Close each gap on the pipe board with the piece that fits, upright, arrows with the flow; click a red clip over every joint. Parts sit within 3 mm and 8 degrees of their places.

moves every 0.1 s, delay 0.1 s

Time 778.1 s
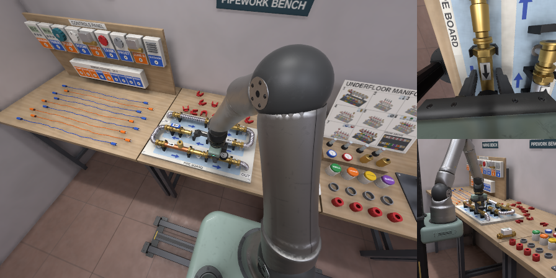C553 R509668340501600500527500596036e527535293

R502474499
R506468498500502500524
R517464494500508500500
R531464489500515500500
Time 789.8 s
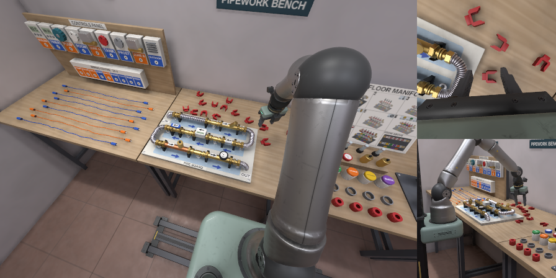C553 R576653381501598518598495520053e548540302

R562514506503522501500
R562515506504524502500
R560515505505526502500
R548514504504523501500e520517511
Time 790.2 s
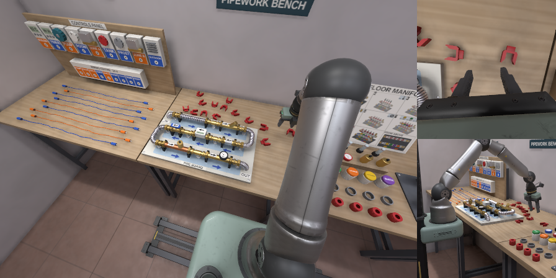C553 R604660383506597522599498484053e558547309

R535511503503518501500
R518506502502511500500
hold
hold
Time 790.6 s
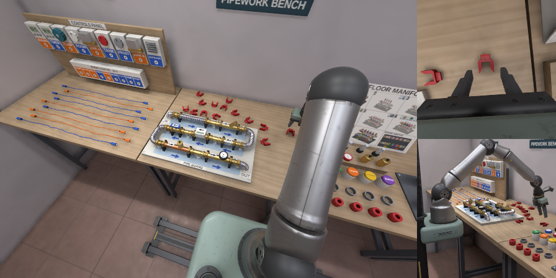C553 R617663385510597524592500461053e565553314

R500500500
R500502500
R500513501
R501525503
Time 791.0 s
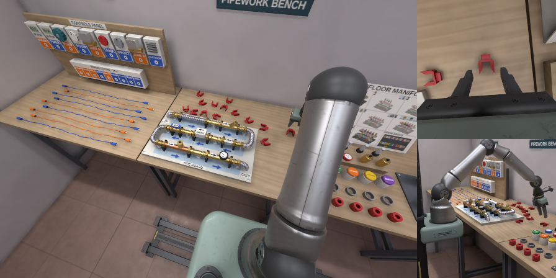C553 R617664385510597524592500462053e565553314

R501528504
R501525503
R501519502
R501513502
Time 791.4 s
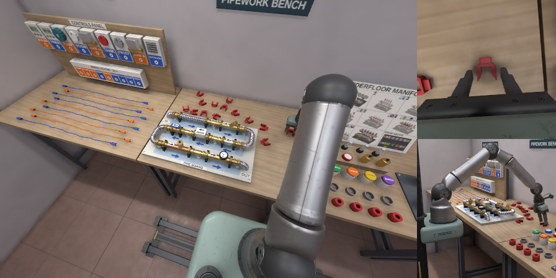C553 R617676386510597523592499462053e567560318

R500506501
hold
R500500500
R500500500500500500460
R500500500500500500460
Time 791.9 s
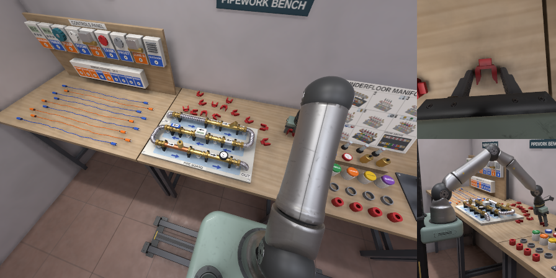C553 R617678386510597524592500462053e568562319

R500500500500500500460
R500500500500500500490
R500500500500500500490
R500500500500500500490
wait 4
R499491499500498500500
R497484496500495500500
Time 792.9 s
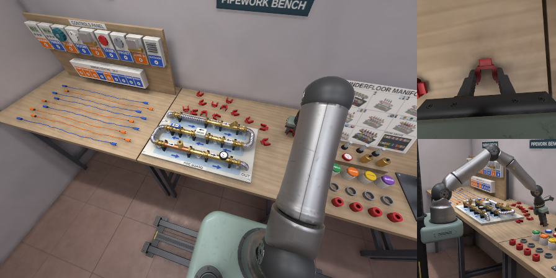C553 R617678386510597524592500462039e568562319

R492485487500485500500
R486492477500474500500
R484499471500470501500
R482505471500470501500
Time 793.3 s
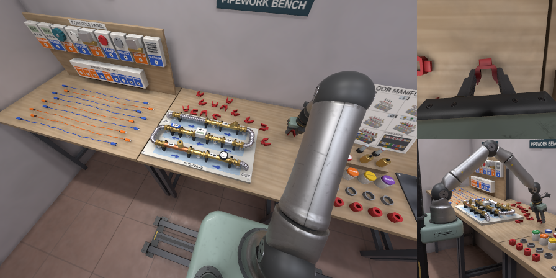C553 R614673381505597526599499484039e571554312

R486508478500475500500
R491508486500481500500
R496508494499490500500
R499508498499497500500
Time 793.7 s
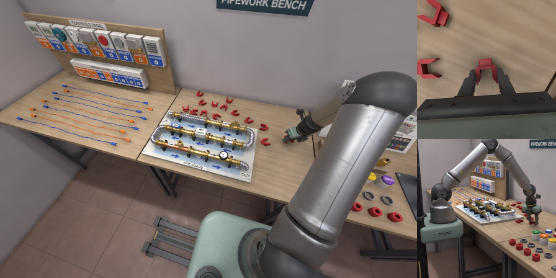C553 R608676371495596526598499522039e580551305

R500506500
R501504500
hold
hold
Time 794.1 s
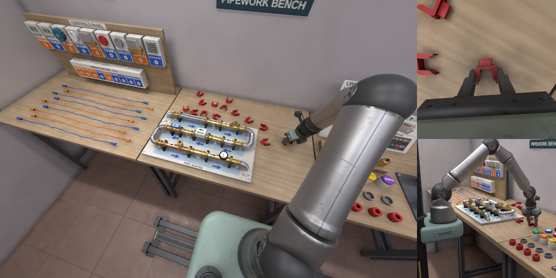C553 R607678370494597525597500525039e581552306

R500500500
hold
R500500500500500500513
hold
hold
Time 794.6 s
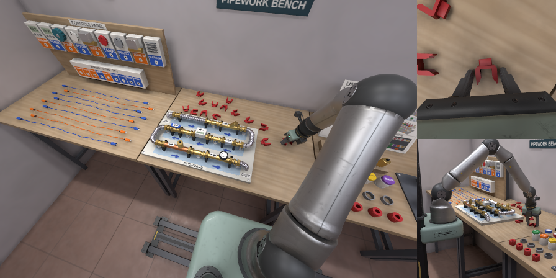C553 R608678370494597525597500525052e581552306

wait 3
R500496500493500499500
R500491500485500497500e472504519
R498492501478500494500e465513528
R500494500472500493500
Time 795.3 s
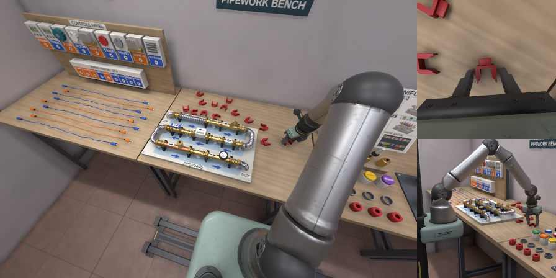C553 R608676370496599514597500525052e575553310

R500495500470500492500
R500496500470500492500
R500498500470500492500
R500500500472500492500
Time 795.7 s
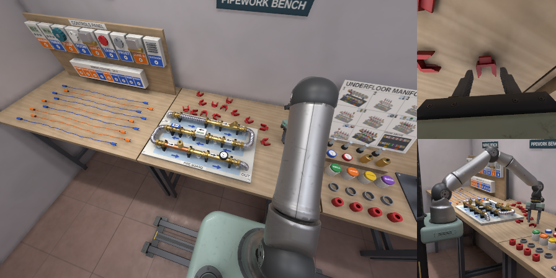C553 R608674370507595471597500525052e562567325

R500501500477500494500
R500501500483500496500
R501502499490500498500
hold
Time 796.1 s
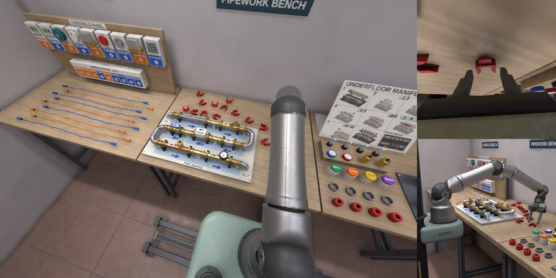C553 R608674370516578440597500525052e560588334

hold
R500500500
R500501500
R500505500
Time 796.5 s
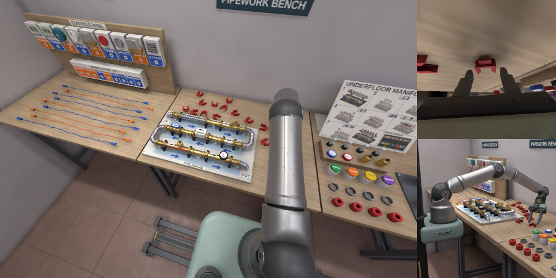C553 R608674370516576438597500525052e560590335

R500508500
R500508500
R500506500
hold
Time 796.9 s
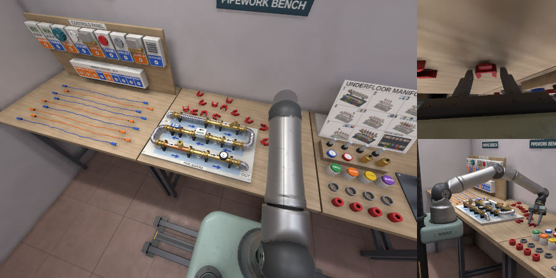C553 R608677370516576438597500525052e560592335

R500501500
R500500500500500500460
R500500500500500500460
R500500500500500500460
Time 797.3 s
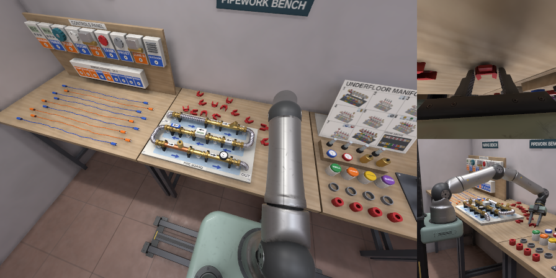C553 R608677370516576438597500525039e560592335

R500500500500500500490
R500500500500500500490
R500500500500500500490
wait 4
R500491500
R499481500501500501500
R494473501503498503500
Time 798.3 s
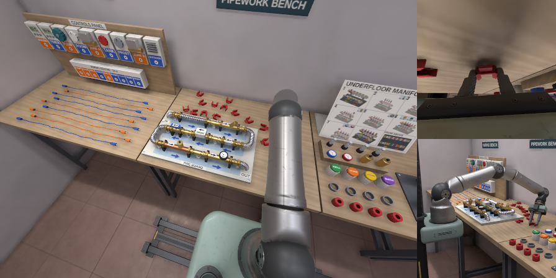C553 R608675370516577438597500525039e560591335

R488469502506495506500
R478468505513491512500
R469470507519487519500
R463474508522485522500
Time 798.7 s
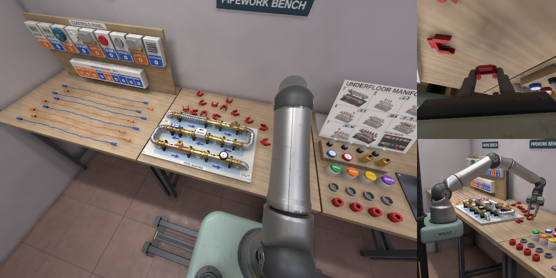C553 R600662372510587452593509536039e558575329

R460479509522485522500
R456484510522485521500
R453487511522485521500
R452489511522485522500e517476472
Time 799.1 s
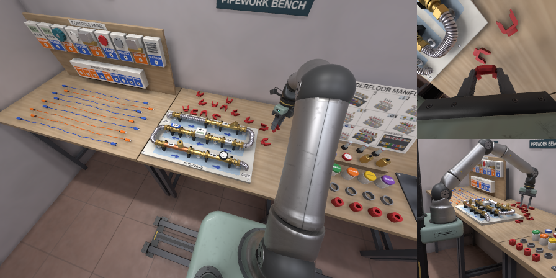C553 R582653376487598483576521562039e559553314

R452492511522485522500
R454497511522485522500
R455501511522485523500
R460504510522485523500
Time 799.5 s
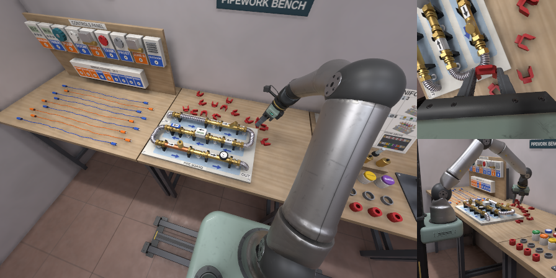C553 R560650381456589509552517584039e567545304

R465506508522486522500
R474507507518488518500
R484507505513491513500
R492504502507495508500
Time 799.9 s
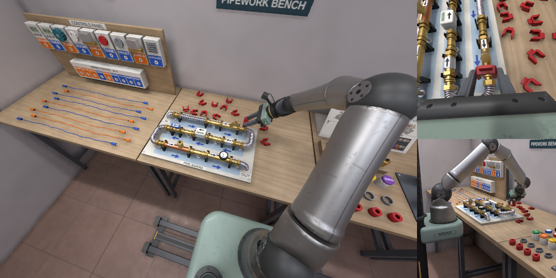C553 R546653384430568521530502595039e580551304

R498501500
hold
hold
R500513500
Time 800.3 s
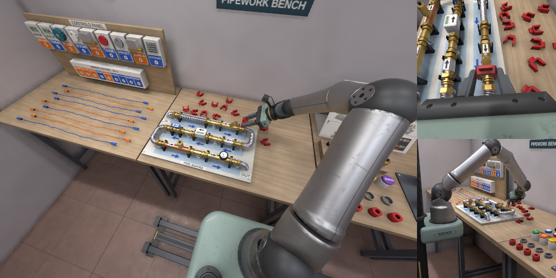C553 R545653384426564521528500596039e585554305

R500525500
R500525501
R500518500
R500514500
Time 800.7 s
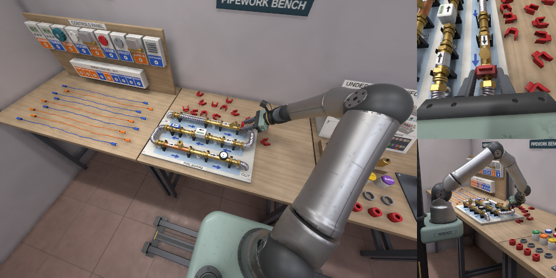C553 R545662384426564521528500596039e587559308

R500512500
R500511500
R501513500
hold
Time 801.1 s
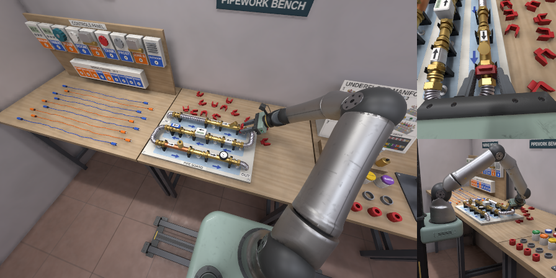C553 R545665385425563522527500596039e588562310

hold
R500506500
R500501500
R500500500
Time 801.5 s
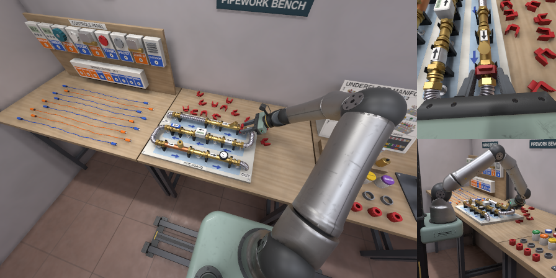C553 R545665384426563521527500596039e589562310

hold
hold
R501500500500500499510
R501500500500500499509
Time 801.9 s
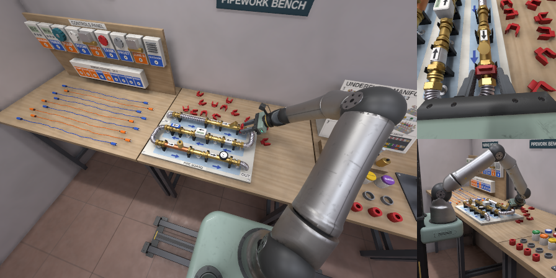C553 R545665384426564521527500596039e588562310

hold
hold
hold
hold
R500492500
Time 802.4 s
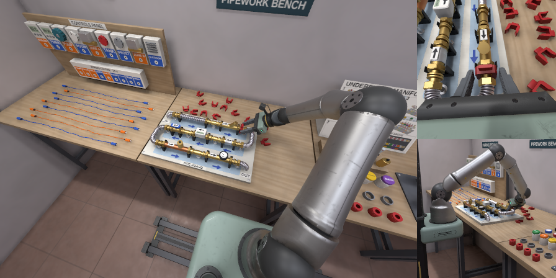C553 R545665384427565521528500596048e588561310

R500484500
R501476500
R505472501500501500504
R521474505
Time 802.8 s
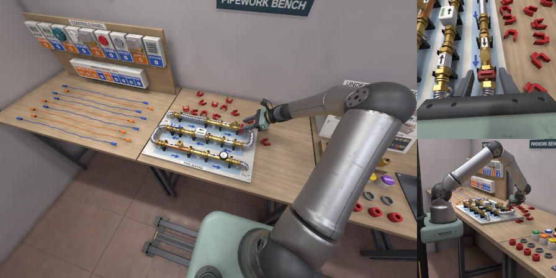C553 R546657384427565521528500596048e586557307

R538482509500502500500
R550496512500503501500
R553508513500503501500
R555518513500503500500
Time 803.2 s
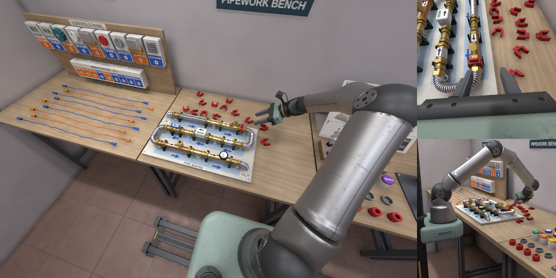C553 R563652388427564524531500595052e589557305

R551522513500503500500
R541521510500503500500
R529517507
R515509504
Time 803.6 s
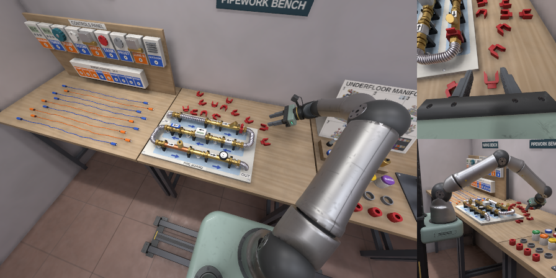C553 R584661393428564527535500594052e597570309

hold
hold
hold
R495514502500501500500
R491526503e504514505
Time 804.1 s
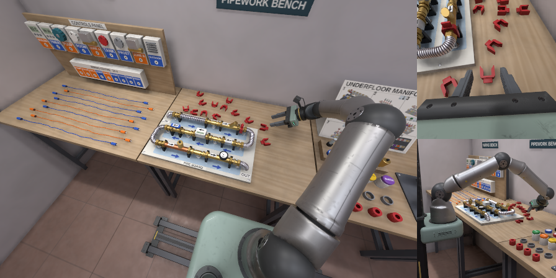C553 R586662394428564527535500594052e599573310

R489529504
R491524503
R493519503
R495514502
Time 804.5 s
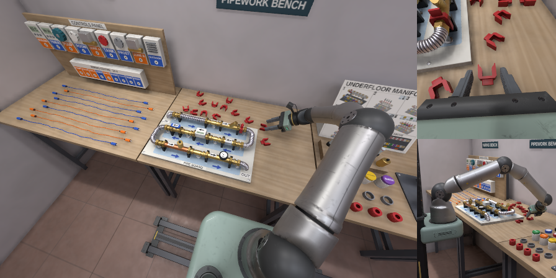C553 R582673396428564527536500593052e600579313

R497507501
hold
hold
R501500500500500500460
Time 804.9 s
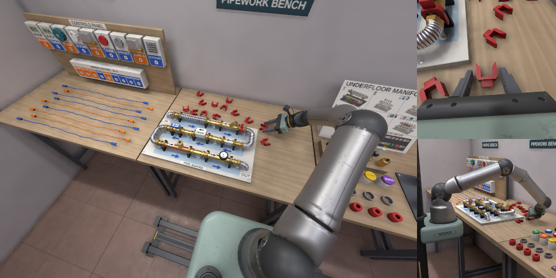C553 R580677396428564527536500593052e600582314

R501500500500500500460
R500500500500500500460
R500500500500500500490
R500500500500500500490
R500500500500500500490
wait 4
R500491500
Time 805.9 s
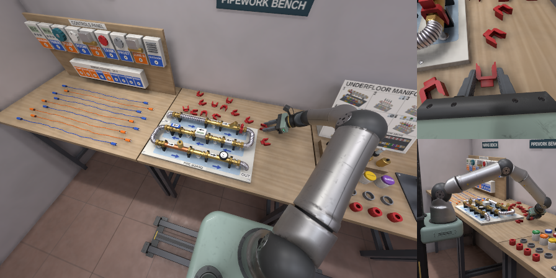C553 R581677396428564527536500593039e600582314

R499482500
R496475499499500498500
R491470500498500495500
R481466499496499486500
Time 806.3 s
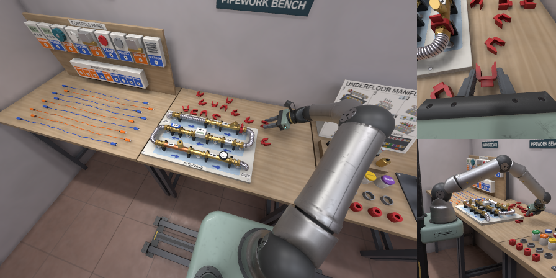C553 R579669396430566527536500593039e598576312

R470465499493499477500
R460467499490499473500
R457472498489499471500
R454477499490498471500
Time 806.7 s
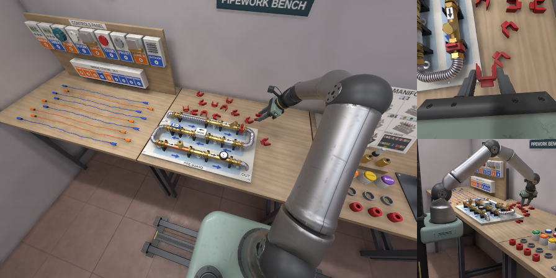C553 R565654395456588517535499594039e576556311

R450482499491498472500
R449487499490499472500
R448491498490499472500
R447497498490499471500
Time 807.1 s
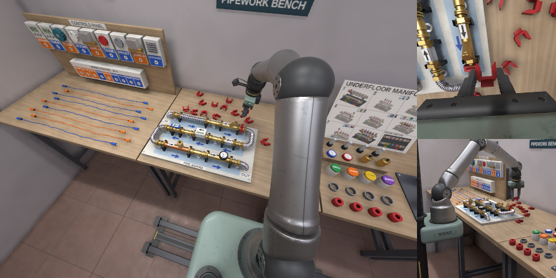C553 R544646395497600503532499595039e545548312

R448502498490498470500
R450508499490498469500
R455514499490499469500
R466516499491499474500
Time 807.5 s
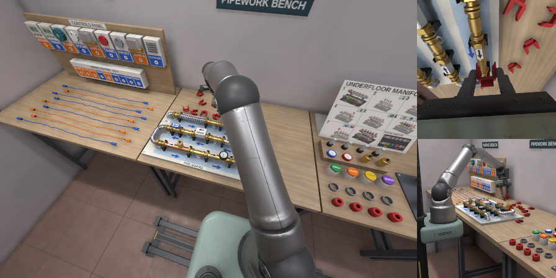C553 R521648394541590489529499596039e516560316

R478516498493499481500
R491510499496499490500
R498504500
R500500500500500500500
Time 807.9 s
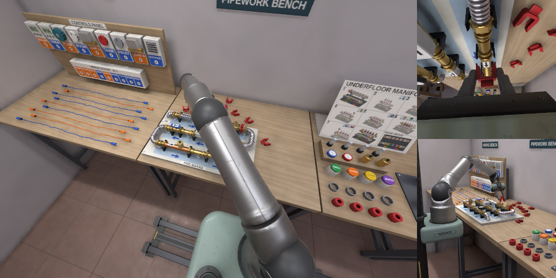C553 R513653393562576482527500596039e501579321

hold
R500503500
R501513500
R500524500
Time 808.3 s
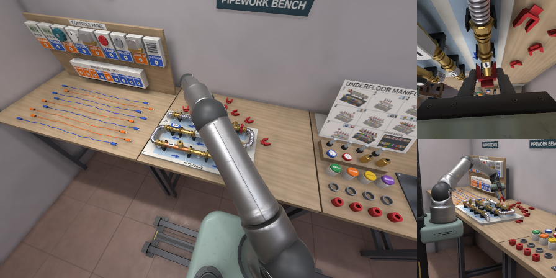C553 R513654394562577483528500596039e501579321

R500524500
R500519500
R500514500
R500511500
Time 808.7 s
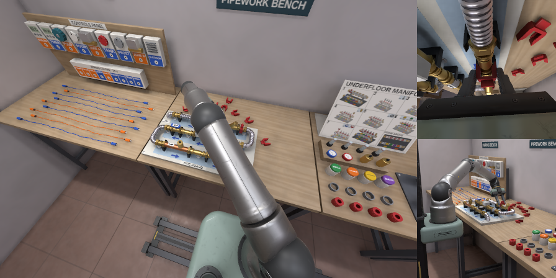C553 R513663393562577482527500596039e500584323

R500511500
R500513500
R500514500
hold
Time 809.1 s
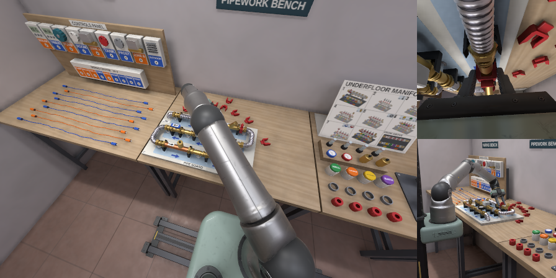C553 R513665394563576482528499596039e499587324

R500507500
R500502500
R500501500
hold
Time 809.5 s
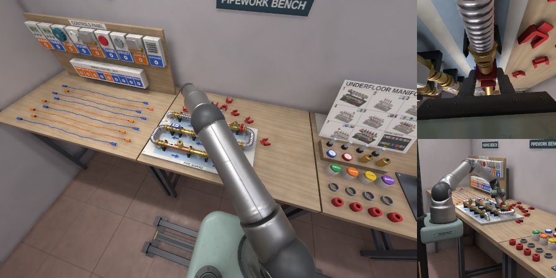C553 R513665393562576482528500596039e500585323

hold
R499500501500500501510
R499500500500500501509
R500500500
hold
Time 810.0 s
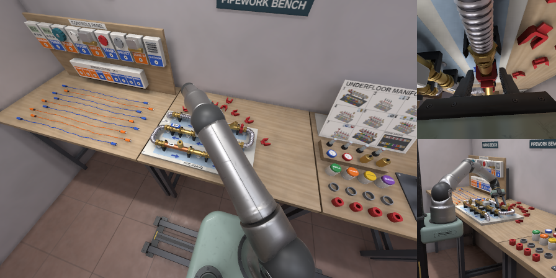C553 R513665393562577482528500596048e500585323

hold
hold
R500492500
R500484500
R501476501
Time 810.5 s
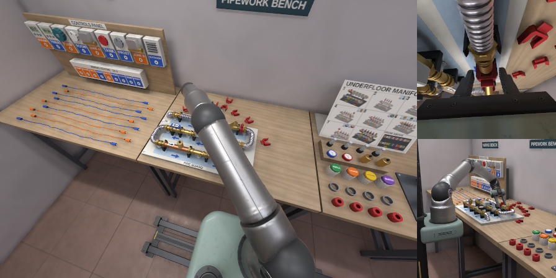C553 R513664393562577482528500596048e500584323

R504472504500498499504
R516474517500491498500
R527483529500484497500
R535497539500482497500
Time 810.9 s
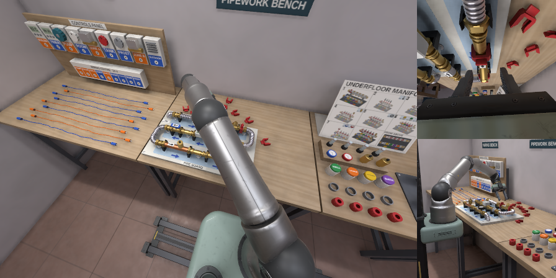C553 R516652397564576486521500598052e502580322

R539509543500482497500
R540518544500481497500
R538522541500481497500
R530521533500483497500e516514511
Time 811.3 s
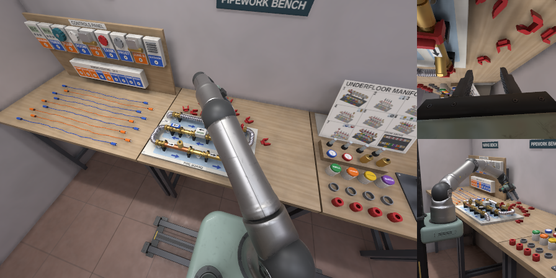C553 R533655415568573505494500600052e508585327

R522518524501486498500
R511511513501492499500
hold
hold
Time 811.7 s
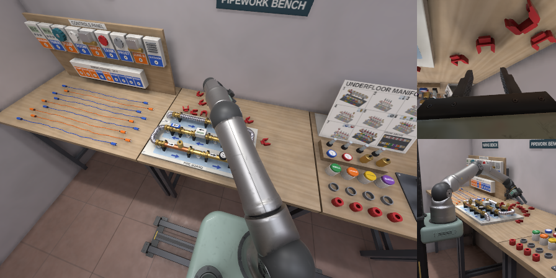C553 R543662426568571518474500597052e513589331

R500500500
R500502500
R500513500
R500525500
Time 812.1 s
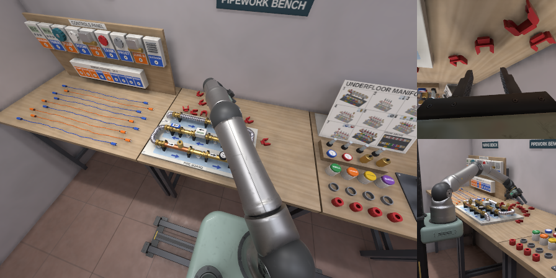C553 R543663426568571518474500597052e513590331

R500529500
R500525500
R500519500
R500513500500499500500
